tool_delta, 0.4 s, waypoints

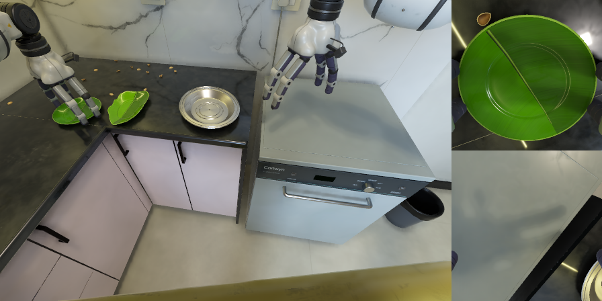R 266 416 650, 0 100 0, -92 0 -40, 202, tips 29 -117 235, 29 117 235, -29 116 235, -29 -116 235. L -647 541 718, 0 100 0, 83 0 -56, 178, tips 29 103 235, 29 -100 235, -29 -100 235, -29 102 235. Camera 1427, 0 75 66, 100 0 0

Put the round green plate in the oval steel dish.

R500500500t500500500i500500500m500500500r500500500 L500500490500500500484t500491502i500517503m500517503r500484503
